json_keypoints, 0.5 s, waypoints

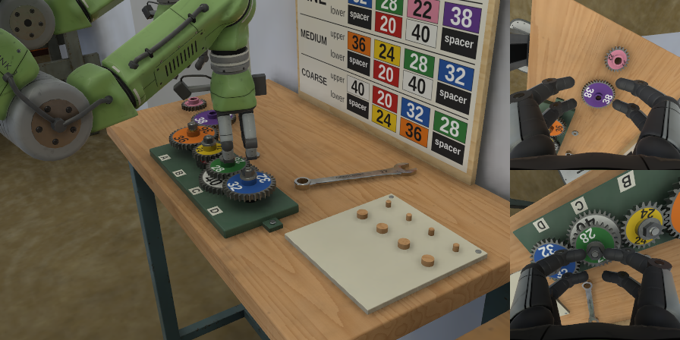R 433 -118 61, 0 0 -100, 37 93 0, 22, tips 18 -19 131, 18 19 131, -18 18 130, -18 -18 130. L 479 240 105, 0 0 -100, 93 36 0, 55, tips 18 35 135, 18 -36 135, -18 -35 135, -18 35 135. Base. Camera 92 -864 466, 39 79 -47, 88 -47 -7
{"right": {"points": [433.6, -117.9, 181.2, 425.5, -137.6, 61.2, 440.9, -98.7, 61.1], "thumb": [18.3, -18.8, 130.6], "index": [18.4, 19.0, 130.7], "middle": [-18.4, 17.6, 130.2], "ring": [-18.4, -17.8, 130.0]}, "left": {"points": [479.0, 239.7, 225.5, 514.0, 253.5, 105.5, 444.2, 226.2, 105.4], "thumb": [18.2, 35.4, 135.4], "index": [18.4, -35.5, 135.0], "middle": [-18.4, -35.1, 135.0], "ring": [-18.4, 35.1, 134.9]}, "base": [0.0, 0.0, 0.000]}

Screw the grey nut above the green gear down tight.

{"right": {"points": [430.0, -99.3, 180.7, 444.4, -114.2, 60.7, 415.7, -84.4, 60.7], "thumb": [18.3, -18.5, 130.6], "index": [18.4, 19.3, 130.5], "middle": [-18.4, 17.8, 130.3], "ring": [-18.4, -18.1, 130.2]}, "left": {"points": [478.9, 239.6, 225.5, 514.0, 253.3, 105.6, 444.1, 226.0, 105.4], "thumb": [18.0, 35.2, 135.1], "index": [18.4, -36.0, 135.8], "middle": [-18.4, -35.4, 135.1], "ring": [-18.4, 34.9, 134.8]}, "base": [-0.2, 0.3, 0.001]}
